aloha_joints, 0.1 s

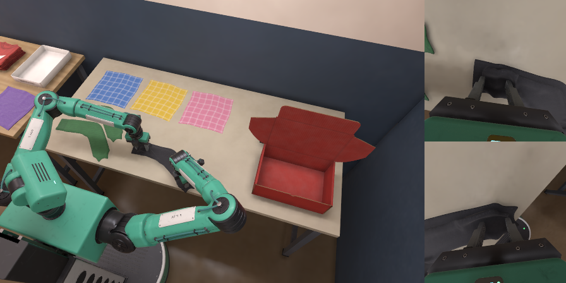R joints -28 123 20 134 104 -63 99, 403 -328 837, 0 0 -100, -70 -71 0, 47. L joints 104 12 -103 99 103 -78 92, 513 -49 836, -1 0 -100, 14 -99 0, 47. Torso joints 464. Base. Camera -66 -609 2019, 52 16 -84, 30 -95 1
[1.815, 0.207, -1.792, 1.722, 1.793, -1.367, 1.606, 0.43, -0.481, 2.140, 0.352, 2.337, 1.821, -1.092, 1.721, 0.42, 0.464, 0.000, 0.000, 0.000]

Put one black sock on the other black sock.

[1.825, 0.213, -1.783, 1.723, 1.805, -1.382, 1.603, 0.43, -0.483, 2.139, 0.348, 2.336, 1.818, -1.093, 1.721, 0.42, 0.464, 0.000, 0.000, 0.000]
